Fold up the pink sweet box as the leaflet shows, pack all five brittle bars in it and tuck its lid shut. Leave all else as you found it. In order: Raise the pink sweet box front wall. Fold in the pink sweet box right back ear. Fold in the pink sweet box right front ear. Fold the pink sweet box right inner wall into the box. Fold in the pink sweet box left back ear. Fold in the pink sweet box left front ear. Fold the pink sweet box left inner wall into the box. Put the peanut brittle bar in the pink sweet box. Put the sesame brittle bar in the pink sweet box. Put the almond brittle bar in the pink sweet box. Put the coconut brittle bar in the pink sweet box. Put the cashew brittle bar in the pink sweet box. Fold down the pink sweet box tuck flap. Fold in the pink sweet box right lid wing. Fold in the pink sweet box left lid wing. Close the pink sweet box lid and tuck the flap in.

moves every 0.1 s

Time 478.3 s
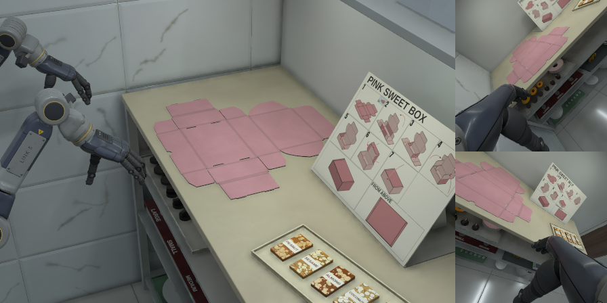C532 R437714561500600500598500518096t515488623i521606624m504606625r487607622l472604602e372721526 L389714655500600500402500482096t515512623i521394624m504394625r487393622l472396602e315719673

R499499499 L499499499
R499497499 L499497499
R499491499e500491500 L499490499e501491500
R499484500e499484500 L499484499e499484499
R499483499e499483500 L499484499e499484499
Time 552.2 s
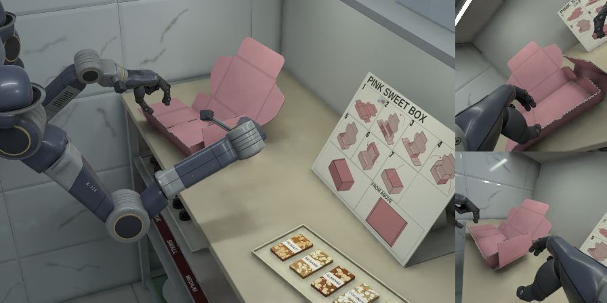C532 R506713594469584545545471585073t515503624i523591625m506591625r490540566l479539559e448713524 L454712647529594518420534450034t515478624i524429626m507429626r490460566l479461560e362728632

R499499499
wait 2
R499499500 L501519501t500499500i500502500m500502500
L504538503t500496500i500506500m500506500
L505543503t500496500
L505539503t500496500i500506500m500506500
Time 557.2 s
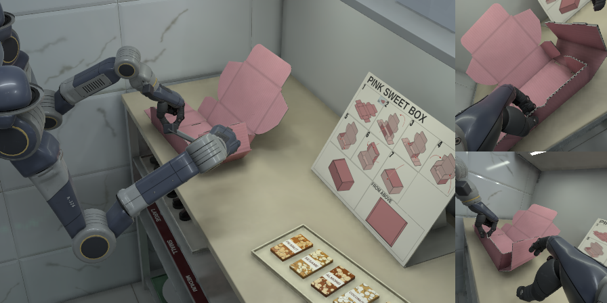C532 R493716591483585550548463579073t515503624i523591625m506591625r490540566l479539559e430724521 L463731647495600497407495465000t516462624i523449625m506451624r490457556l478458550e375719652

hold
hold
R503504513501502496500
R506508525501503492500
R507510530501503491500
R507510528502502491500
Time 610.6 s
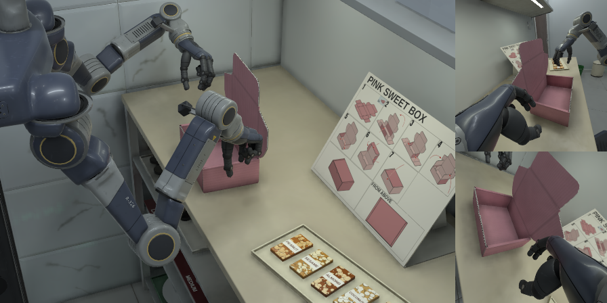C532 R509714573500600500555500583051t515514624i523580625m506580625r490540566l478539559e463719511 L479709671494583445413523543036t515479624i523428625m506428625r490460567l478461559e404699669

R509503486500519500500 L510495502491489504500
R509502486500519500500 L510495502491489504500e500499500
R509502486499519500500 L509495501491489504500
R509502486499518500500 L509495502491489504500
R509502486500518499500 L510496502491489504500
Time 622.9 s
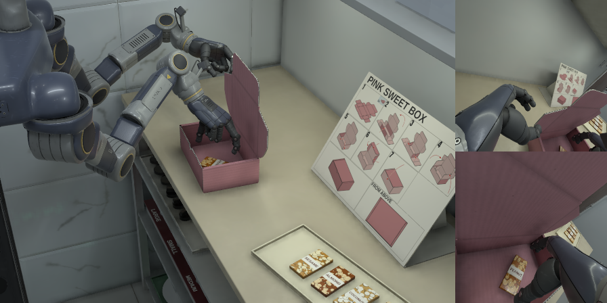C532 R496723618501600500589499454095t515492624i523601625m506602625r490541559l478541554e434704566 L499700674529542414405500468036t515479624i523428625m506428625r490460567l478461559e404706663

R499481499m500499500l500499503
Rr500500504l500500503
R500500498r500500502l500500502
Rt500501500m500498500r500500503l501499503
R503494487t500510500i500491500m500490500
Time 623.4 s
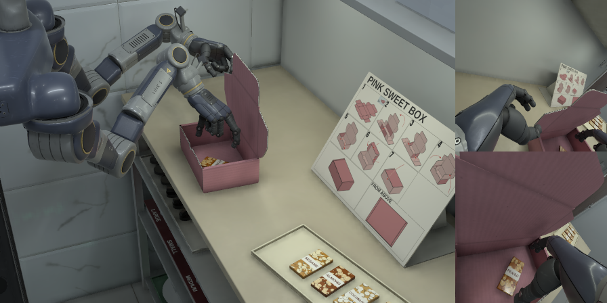C532 R496720617500600500589499454092t515493624i523601626m506600625r490540565l478539559e435702568 L499700674529542414405500468036t515479624i523428625m506428625r490460567l478461559e404706663

R509485470t500512500i500488500m500487500e500507494
R514484457500500501500t500511500i500490500m500487501e493510493
R515492451t500511500i500490500m500488501e489511492
R515499449t500502500i501500500m501500500e494514487
R515500450t500506500i500498500m500499500r500500499l500500499
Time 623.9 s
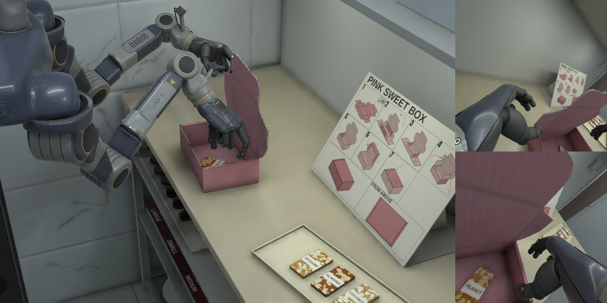C532 R504716593499600500589501454063t515508625i524587626m506585626r490540566l479539560e432708563 L499700674529542414405500468036t515479624i523428625m506428625r490460567l478461559e404707663

R518500451500502500500t500503500i500497500m500496500r500499500l501500500
R521501452500504500500t500504500i500497500m500495500r500499500
R524502454499507499500t500503500i500497500m500496500r500500501
R526502456499509499500i500496500r500501500
R527501456500510500500
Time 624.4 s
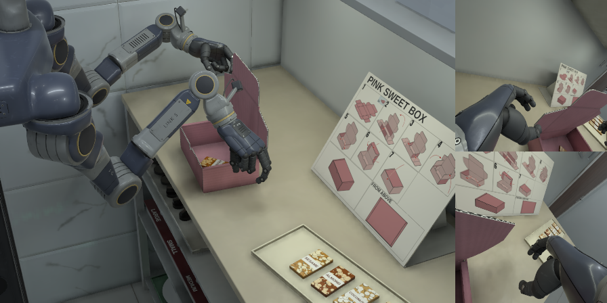C532 R517716568500600500583500444052t515513625i524581626m506580626r490540566l479539560e438713555 L499700674529542414405500468036t515479624i523428625m506428625r490460567l478461559e404706663

R528502456500510500500t500503500i500500499m500498500
R528502456500510500500t500508499i500498499m500496499r500500498l500501498
R527502455500510500500t500500499i500499500m500501500r500499500l499500500e518495498
R527501456500510499500t500497500m500502500r500500501l500500501e519494498
R527502456500510499500r500500501l500500501e522494496
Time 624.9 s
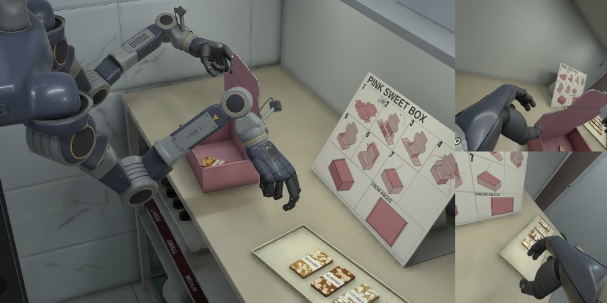C532 R532718544499600500571501430050t515515624i524580625m506580625r490540566l479539560e448711553 L499700674529542414405500468036t515479624i523428625m506428625r490460567l478461559e404706663

R527506456500510500500e522495494
R526511457500509499500e521496492
R526515458500509499500
R526517459500509499500
R518513470500507499500
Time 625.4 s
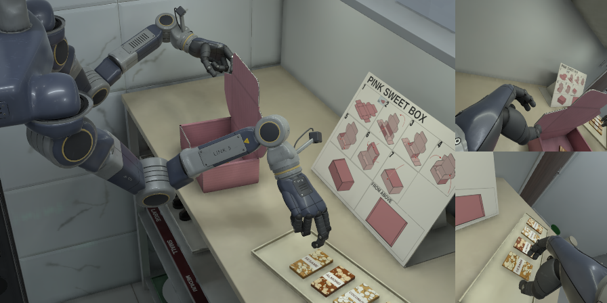C532 R547725522499600501558501418051t515514624i524580626m506580625r490540566l479539560e460709549 L499700674529542414405500468036t515479624i523428625m506428625r490460567l478461559e404707663

R507506486
hold
hold
hold
hold
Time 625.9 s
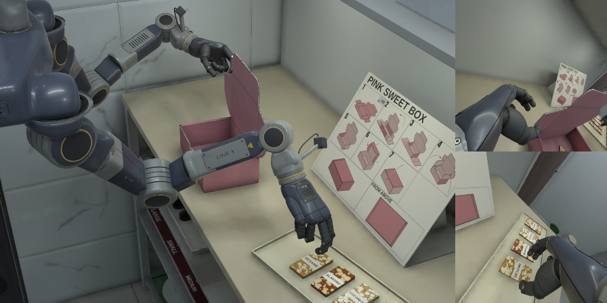C532 R548726520500600500557500418051t515513624i524580626m506580625r490540566l479539560e462709548 L499700674529542414405500468036t515479624i523428625m506428625r490460567l478461559e404707663

R500517499499497500500
R500533499499495501500
R499535498
R499527498
R499515499
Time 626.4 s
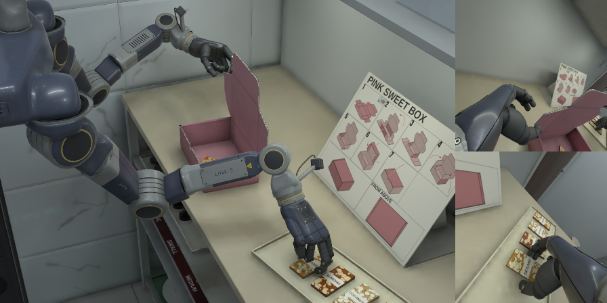C532 R548740520499600499560500420051t515513624i524580626m506580625r490540566l479539560e457714544 L499700674529542414405500468036t515479624i523428625m506428625r490460567l478461559e404707663

hold
hold
hold
Rt500505500i500496500m500496500
Rt500506500i500495500m500495500
Ri500495500m500495500
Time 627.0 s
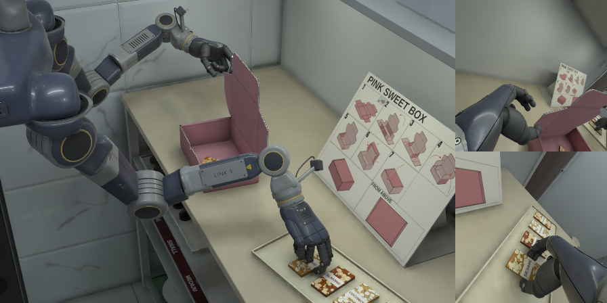C532 R548740520500600499560500420045t515517624i524577626m506576625r490540566l479539560e457714544 L499700674529542414405500468036t515479624i523428625m506428625r490460567l478461559e404707663

Rt500505500i500495500m500495500
Rt500499500i500494500m501500500
Rt500503499i500498499m500499499
Rt501508499i500497499m500497499r500500498l500500498
Rt501514498i499496499m499494499r500500497l501500497
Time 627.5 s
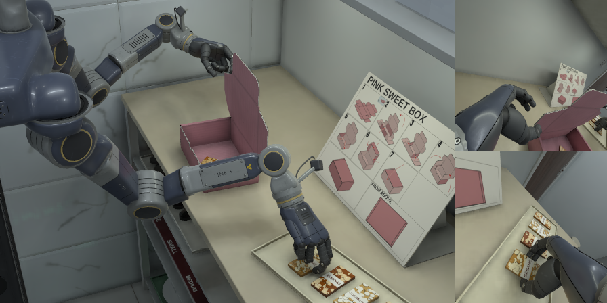C532 R548740520499600499560500420043t515517624i524575625m506575625r490540565l478539558e457714544 L499700674529542414405500468036t515479624i523428625m506428625r490460567l478461559e404707663

Rm500495499r500500497
Ri499494499m500494498r500500497l501501497
Rr500500497
Rr500500497l500500498
Rm500495499r500500497l500500498
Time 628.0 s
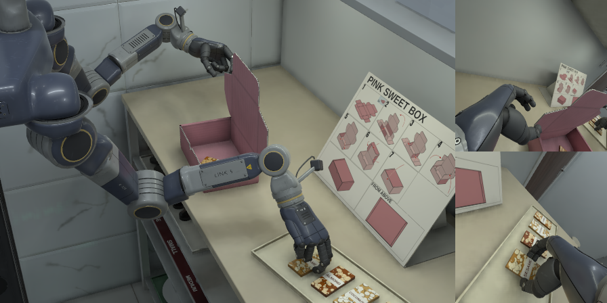C532 R548740520499600500560500420041t515518624i523575625m506574625r490540560l479540554e457714544 L499700674529542414405500468036t515479624i523428625m506428625r490460567l478461559e404707663

R500498499
R500487499r500501497l500501498
R499474500500499499500
R493468509500494499500
R488467520500488500500r500501499l500501499
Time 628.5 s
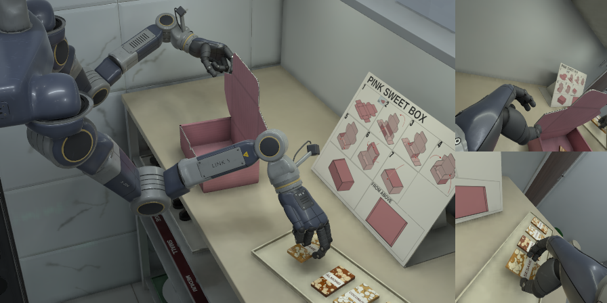C532 R546729523500600499565499424041t515518624i523575625m506574625r490541557l478541552e458713545 L499700674529542414405500468036t515479624i523428625m506428625r490460567l478461559e404707663

R484467529500484500500e493496512
R481469533500482500500e490496512
R479480533500481501500r499501499
R478492532500481501500
R477497531500481500500
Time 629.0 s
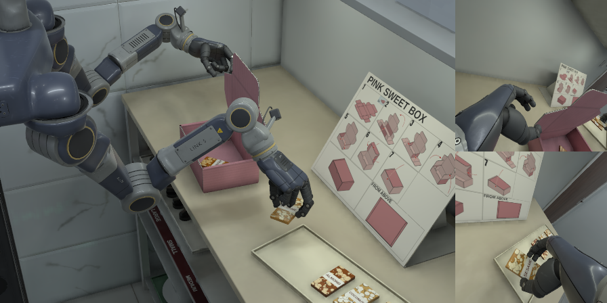C532 R536719541500600499587499451041t515518624i523575625m506574625r490542556l478542551e451713549 L499700674529542414405500468036t515479624i523428625m506428625r490460567l478461559e404706663

R477497531501481500500
R477497532501481500500
R477497532500481500500
R477497532500481501500
R477497532501482501500
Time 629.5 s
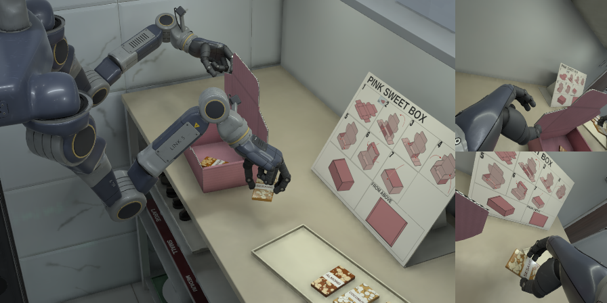C532 R523717560500600499599500485041t515518624i523575625m506574625r490542556l478542551e442718548 L499700674529542414405500468036t515479624i523428625m506428625r490460567l478461559e404706663

R477498532501482500500
R477497532500481500500
R477497532500481500500e491501503
R477497532501481500500e491500504
R477497534501483501500
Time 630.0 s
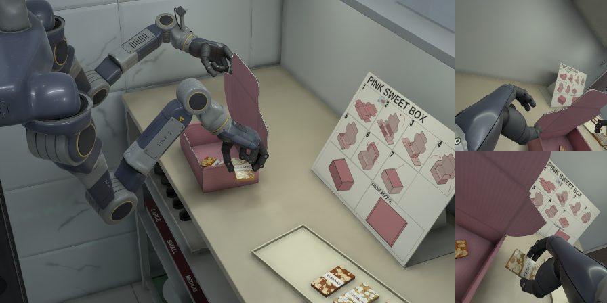C532 R511716578501600500598499521041t515518624i523575625m506574625r490542556l478542551e436719547 L499700674529542414405500468036t515479624i523428625m506428625r490460567l478461559e404707663

R478497537500486501500
R480499542500492500500
R482499548
R483499551
R483501550
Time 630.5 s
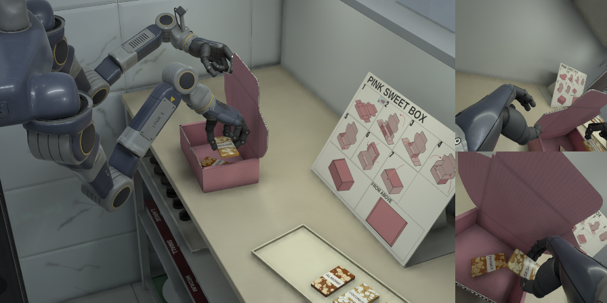C532 R501716604500600499595500531041t515518624i523575625m506574625r490542556l478542551e433715554 L499700674529542414405500468036t515479624i523428625m506428625r490460567l478461559e404706663

R484510544
R487522536
R492537521
R497547506e492512484
R499541499e493511484
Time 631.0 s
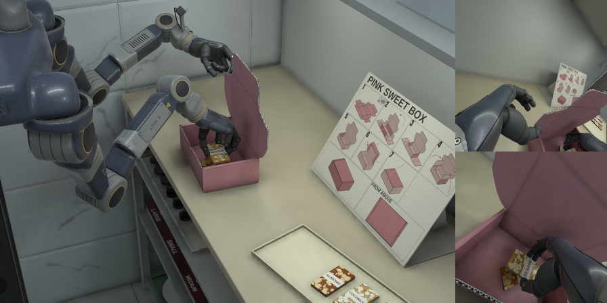C532 R496733618500600499595500530041t515518624i523575625m506574625r490542556l478542551e430716553 L499700674529542414405500468036t515479624i523428625m506428625r490460567l478461559e404706663

R500527498e497507489
R500513498e499504495
hold
R499500499
hold
Rt500509499i500496500m500496499
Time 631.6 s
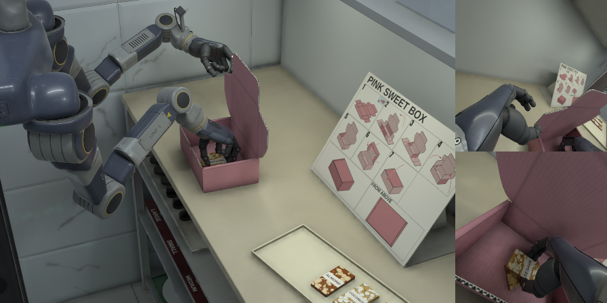C532 R496738618500600500595500530041t514518624i523575625m506575625r490542556l478542551e429718550 L499700674529542414405500468036t515479624i523428625m506428625r490460567l478461559e404707663

Rt500503500i500499500m500498500
Rt500499500i500501500m500501500
Rt500498500i500502500m500502500
Rt500497500i500503500m500503500
Rt500497500m500503500
hold
Rt500497500m500502500
R499497498
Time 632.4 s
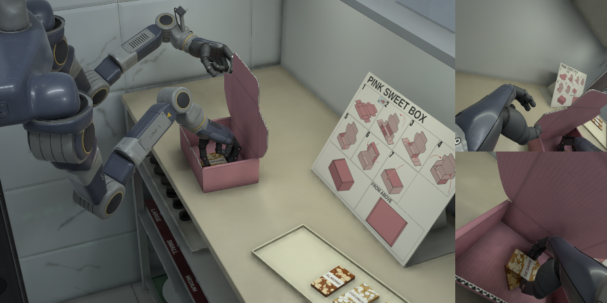C532 R496738618500600499595500530049t514514624i524578625m507579625r490542556l478542551e429718550 L499700674529542414405500468036t515479624i523428625m506428625r490460567l478461559e404707663

R499484498t501498500
R500468499r500499502l500499502
R501457496t500501500i500501500r500499504l501498503
R503453490t500501500l501498506
R508463474r500499506
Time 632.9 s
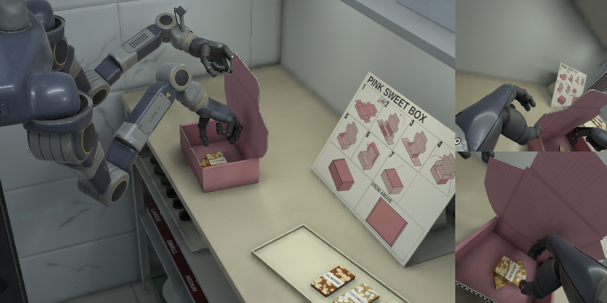C532 R497719615501600500595499531051t515514624i524579625m507579625r490541560l479539556e431714556 L499700674529542414405500468036t515479624i523428625m506428625r490460567l478461559e404707663

R513477458l500500503
R515490449r500499504l500500502
R516497446r500500502e504510485
R517499446r500500502l500500501e504509486
R518500448500502500500
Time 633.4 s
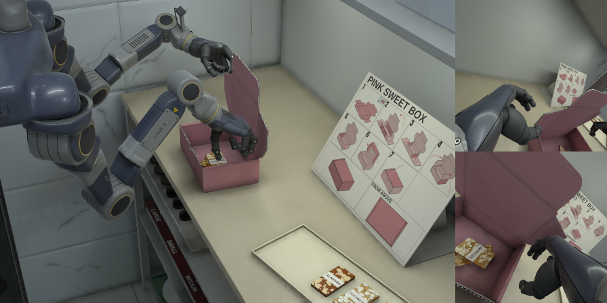C532 R506715587501600500595499530050t515514624i524579625m507579625r490540566l478539559e434718550 L499700674529542414405500468036t515479624i523428625m506428625r490460567l478461559e404707663

R522501452500509500500l501500501
R526501455500516500500
R527501456499519500500
R528501456499520500500
R528502456500520500500
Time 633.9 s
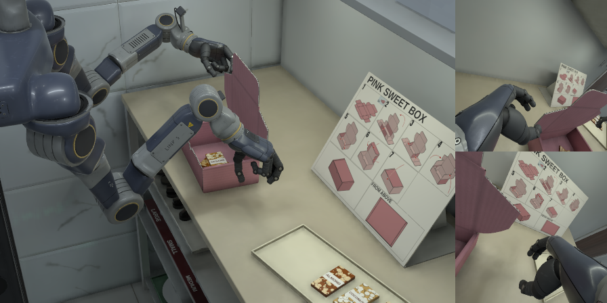C532 R521716563500600500600500499050t515514624i524579625m507579625r490540566l479539560e440719547 L499700674529542414405500468036t515479624i523428625m506428625r490460567l478461559e404707663

R527501456500519500500
R527501456500519500500
R528501456500519499500e517491504
R528501456500519499500
R527502457499519499500
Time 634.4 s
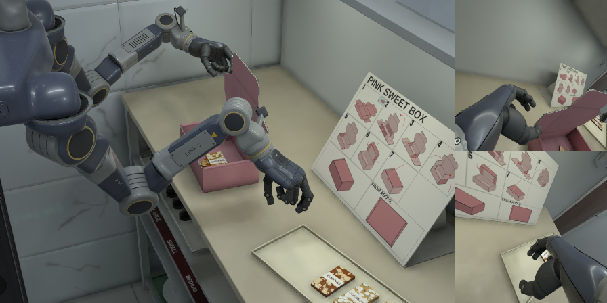C532 R536717539500600500593500464050t515514624i524579625m507579625r490540566l479539560e450715548 L499700674529542414405500468036t515479624i523428625m506428625r490460567l478461559e404706663

R527502456499520500500
R528502456500520500500
R528507456500519499500
R527512456500519499500
R527516456500519499500
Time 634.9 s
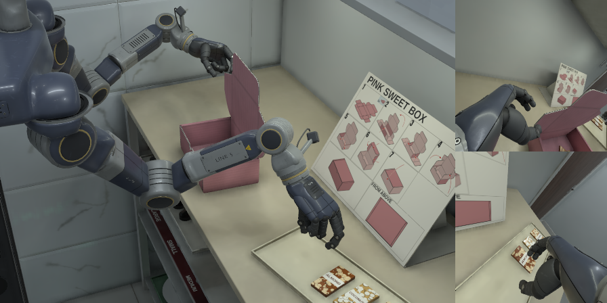C532 R552722515499600500574501432050t515514624i524579625m507579625r490540566l479539560e464708546 L499700674529542414405500468036t515479624i523428625m506428625r490460567l478461559e404706663

R526516460499518499500
R516510475499511499500
hold
R499500499
hold
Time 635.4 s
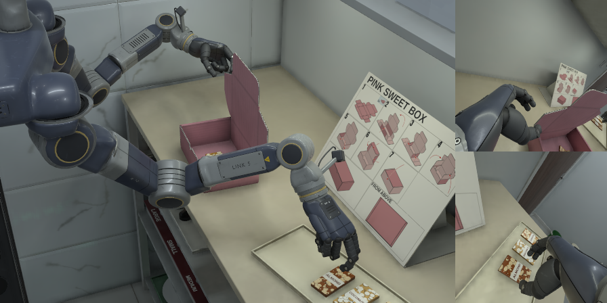C532 R558725506500600499564500423050t515514624i524579625m507579625r490540566l479539560e470706542 L499700674529542414405500468036t515479624i523428625m506428625r490460567l478461559e404706663

R499500500500500500500
hold
R500509499
R501526498501501500500
R501535498
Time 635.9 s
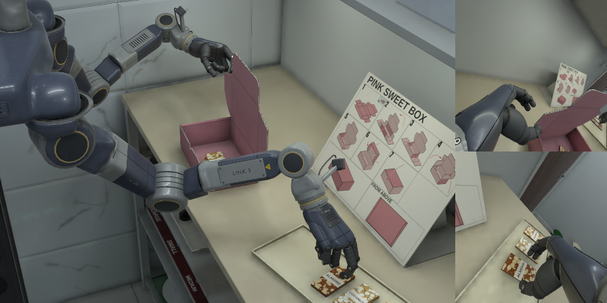C532 R558733506499600500563500422050t515514624i524579625m507579625r490540566l479539560e469707541 L499700674529542414405500468036t515479624i523428625m506428625r490460567l478461559e404706663

R500532498
R499522499e495505500
R499510499
hold
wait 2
Rt500505500i500495500m500495500
